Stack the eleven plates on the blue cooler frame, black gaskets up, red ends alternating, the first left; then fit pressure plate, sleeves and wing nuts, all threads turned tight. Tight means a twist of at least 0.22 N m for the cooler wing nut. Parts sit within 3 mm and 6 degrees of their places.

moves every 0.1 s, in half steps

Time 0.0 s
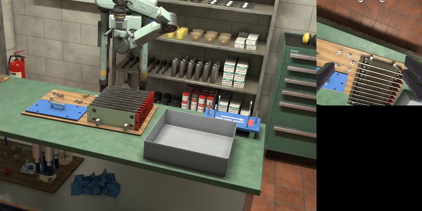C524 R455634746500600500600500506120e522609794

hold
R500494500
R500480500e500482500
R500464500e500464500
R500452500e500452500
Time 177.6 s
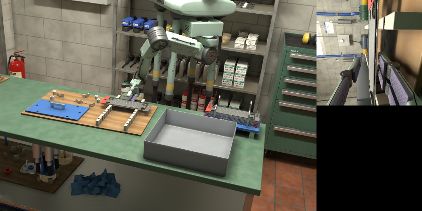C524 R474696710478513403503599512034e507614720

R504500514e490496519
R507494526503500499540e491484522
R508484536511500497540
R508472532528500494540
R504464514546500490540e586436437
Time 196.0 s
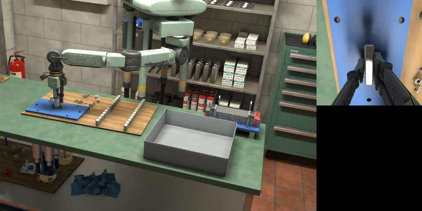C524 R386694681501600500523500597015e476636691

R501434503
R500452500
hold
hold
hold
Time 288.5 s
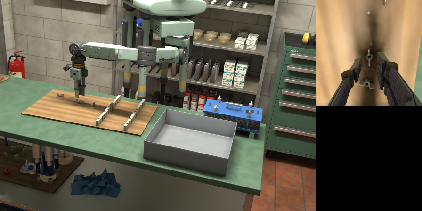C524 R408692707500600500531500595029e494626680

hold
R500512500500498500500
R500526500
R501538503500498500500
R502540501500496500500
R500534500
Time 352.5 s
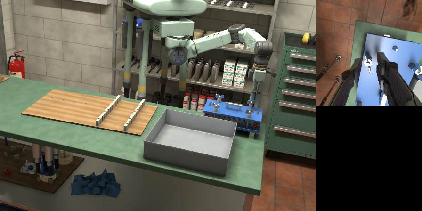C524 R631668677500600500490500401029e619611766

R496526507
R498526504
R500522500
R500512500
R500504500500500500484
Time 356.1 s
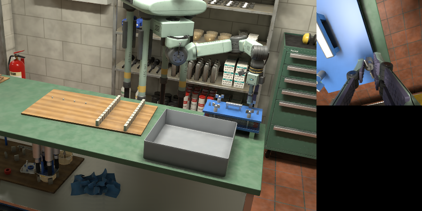C524 R628673679500600500556500583016e623626768

hold
R500500500502506501500
R499500502502510501500
hold
R499500502500506500505
hold
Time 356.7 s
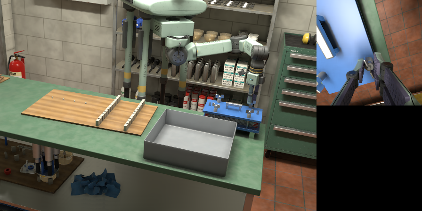C524 R628673679500600500558500582017e623627768

hold
hold
hold
R499500502500506500512
hold
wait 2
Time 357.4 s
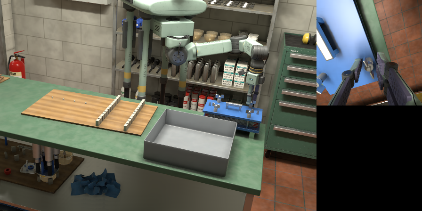C524 R628673679500600500560500580029e623627768

hold
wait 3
R501492498
R501480498
R500470500
R500468500
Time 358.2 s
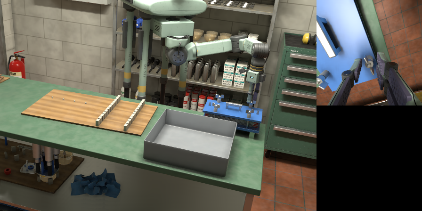C524 R628669679500600500560500580029e623625768

R496476500500490500500
R490486502500472500500
R480496508500444500500
R470500509500416500500
R465500511500398500500
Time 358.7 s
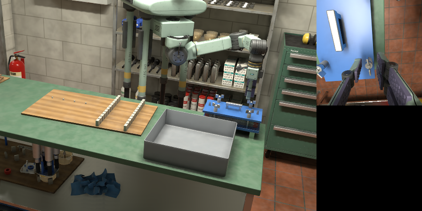C524 R624666680501600500528500596029e621621769

R461500513500388500500e486460518
R461502513499386502500e483456518
R461500513499386502500e484460514
R459500512500384500500e493486512
R460500511500384500500e495492509
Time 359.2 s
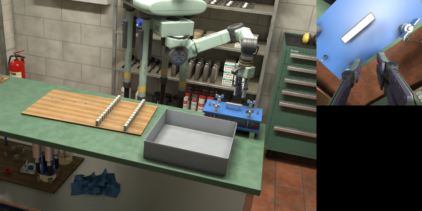C524 R614666683501600500434500575029e618612773

R462500512499386502500e500504509
R462500512499384502500e496494512
R459500512500384500500e501504507
R459500512500384500500e500504504
R460500511500386500500e501504503
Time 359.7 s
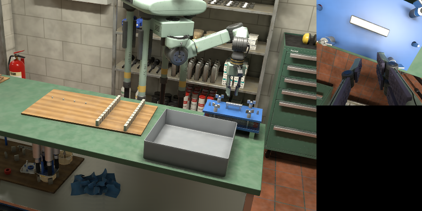C524 R604666686501600500401501484029e618612775

R462500512500384500500e497494505
R461500513500386500500e497494505
R461500513499388502500e500504504
R468500510499404502500e501504503
R476500507500426500500e500500500
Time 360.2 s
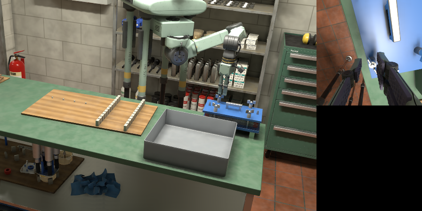C524 R594666689500600500457500410029e617612776

R485500503500454500500e501500498
R492500502500478500500e501504498
hold
hold
hold
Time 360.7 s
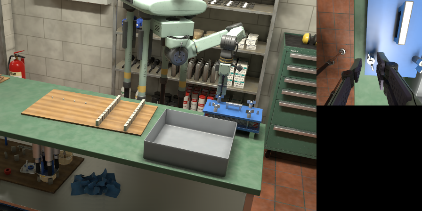C524 R592666690501600500477500403029e617612776

R502506496
R503512495501498503500
R500520496
R499524497
R500524500
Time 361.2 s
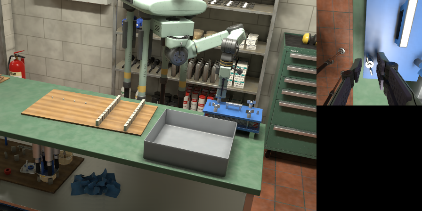C524 R592671689499600501478500402029e618613775

R500520500
R500512500
R500506500500500500484
hold
hold
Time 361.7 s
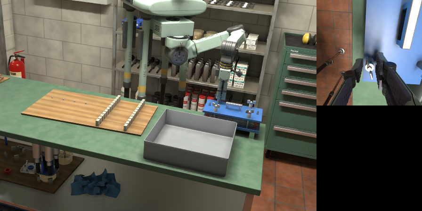C524 R592673689499600501478500402021e618615775

hold
hold
hold
R500498500500506500500
R498498499500540500500
R497498496500578500500
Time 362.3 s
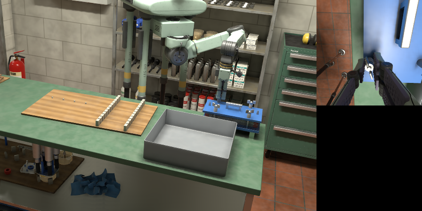C524 R592673688499600500468500405016e619616775

R497500496500600500500
R496500498500602500500
R496500498500602500500
R496500500500600500500
R496500500499602502500e504512497
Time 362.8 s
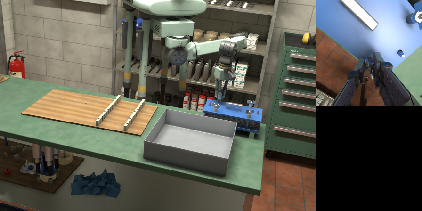C524 R591673687500600500406500465015e622625771

R495500502499600502500
R496500503500604500500
R496500503500602500500e500500500
R496500503500602500500e498490504
R497500505500602500500e499498502
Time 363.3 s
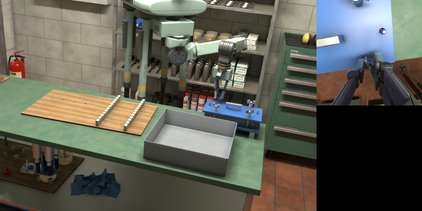C524 R590673688500600500415500552015e622626771

R499500506500602500500e497496501
R499500506500602500500
R499500506500602500500e496488507
R502500505500602500500
R502500505500602500500e500502504
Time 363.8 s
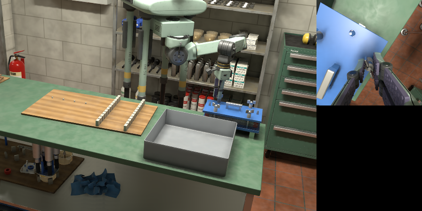C524 R589673689499600500488500599015e622626772

R503500506500602500500e497494505
R504500505500602500500
R504500505501600498500e500498504
R505500503498580499500e494486506
R504500502498558499500
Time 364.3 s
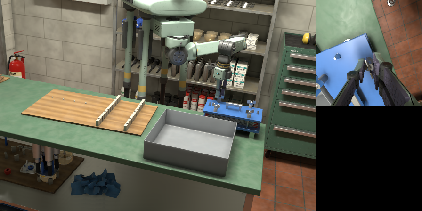C524 R589673690499600501567500575015e622626773

R504500500500546500500
R504500500500542500500
R504500500500528500500
hold
hold
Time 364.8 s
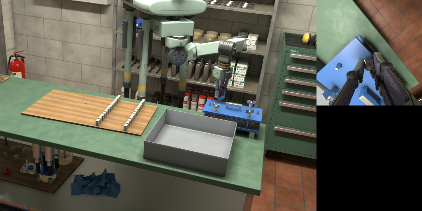C524 R590673690499600501585501553017e622628773

hold
R502500501499506497500
R502500501499510497500
hold
R502500501500506500505
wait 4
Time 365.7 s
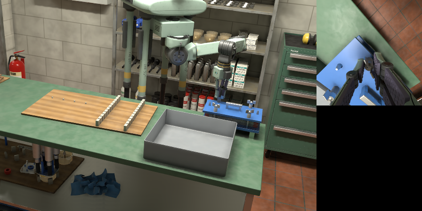C524 R590673690499600500586501551017e622628773

R500500500500500500500
hold
hold
hold
R500500500500504500512
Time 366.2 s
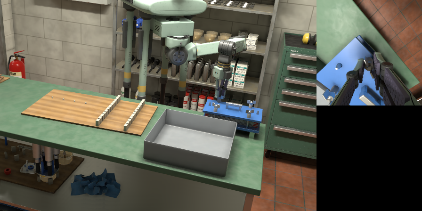C524 R590673690499600500585501552017e622628773

R502500501500506500500
R502500501501508498500
hold
R500500500500502500500
hold
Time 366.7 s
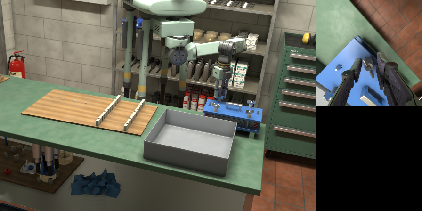C524 R590673691500600500587500549029e622628773

R500494500e497490501
R500482500e491464504
R500472500e487450507
R500468500e489462503
R502474496500494500500
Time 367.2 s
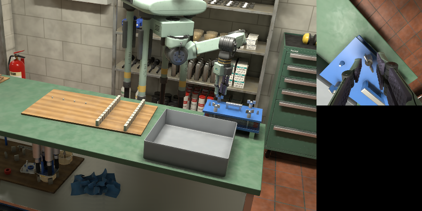C524 R590667690500600500587500549029e621621774

R506486492500476500500
R513496484500454500500
R519500474500426500500e496478486
R525500466501406498500e496474478
R527500462501394498500
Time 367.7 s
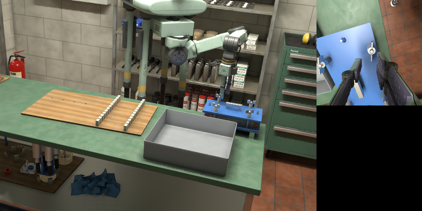C524 R595666684500600501546499589029e619615771

R530500461499392497500
R530500461498392499500e496484473
R527500462498392499500e507512470
R527500462498392499500e503504470
R527500462498392499500e501500469
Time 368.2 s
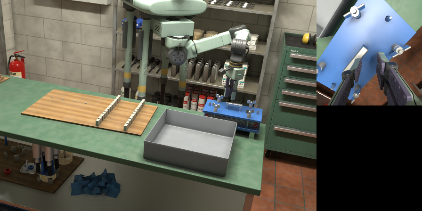C524 R602666675500600501453500588029e619612764

R527498462498390499500e502502467
R527500462498392499500e499494468
R530502461498390499500e502504467
R529500463499394497500e500504466
R529500463500392500500e495494466
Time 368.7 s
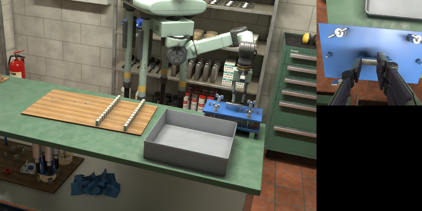C524 R609666665500600501401500511029e619613755

R527500462500392500500e498502465
R527500462498392499500e500508466
R527500462499392497500e495498468
R529500463499392497500
R527498462498392499500e495502466
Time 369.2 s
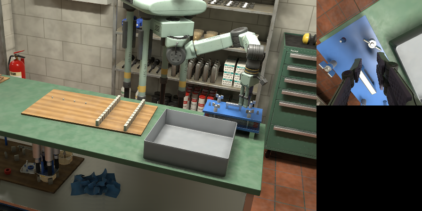C524 R617666655500600501435501424029e618611746

R527500462498396499500e498512465
R524502467498406499500
R520500475501424498500
R513498484498452499500
R505500491498476499500
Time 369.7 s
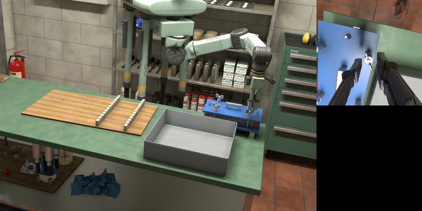C524 R621666648500600500495500400029e616612738

hold
hold
hold
R503506504
R504512505
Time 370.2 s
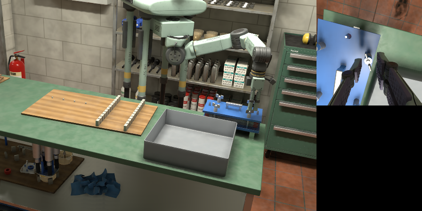C524 R622667649501600500496500400029e616612738

R504520505500498500500
R503524504
R501526503
R500522500
hold
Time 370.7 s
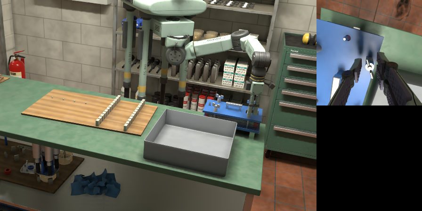C524 R622673649501600500497500400029e618614739

R500504500499500502484
hold
R500500500
hold
hold
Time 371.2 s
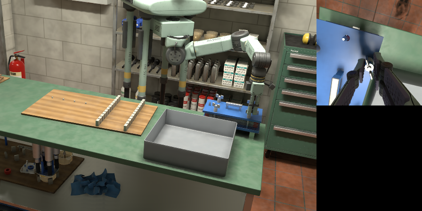C524 R622673649500600500497500400016e618614740

hold
R499500502502508501500
R498500499502542501500
R497500496501582498500
R497500496500604500500
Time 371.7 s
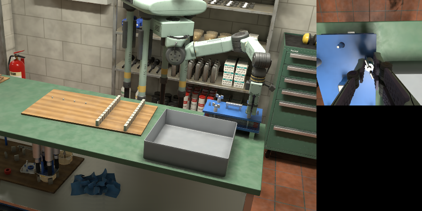C524 R622673648500600500470500405015e618616739

R497500496500610500500
R496500498500610500500
R494500499500612500500
R494500499500610500500
R495500502502610501500
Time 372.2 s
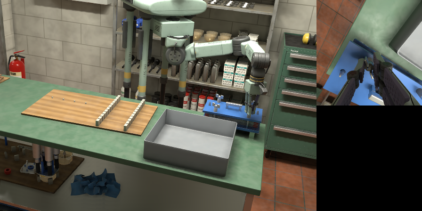C524 R621673647500600500402500480015e619621738

R495500502502608501500
R494500503502610501500
R495500504500610500500
R495500504500610500500
R497500505500608500500
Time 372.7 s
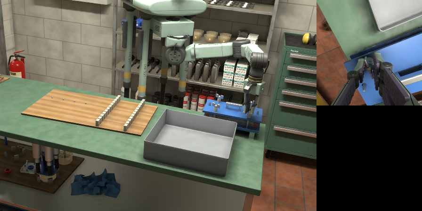C524 R619673648500600500429500570015e620624737

R499500506502606501500
R499500506502608501500
R501500507500610500500
R501500507500608500500
R502500508501606498500
